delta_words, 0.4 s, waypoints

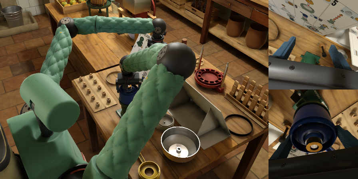R -30 921 1076, -1 98 21, -100 0 -5, 103. L 131 860 1292, 0 100 0, 71 0 -71, 84. Base. Camera 1112, 0 65 76, 100 0 0

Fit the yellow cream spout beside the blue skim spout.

R up 2 tipaway 0 open 7 L right 0 B500500500
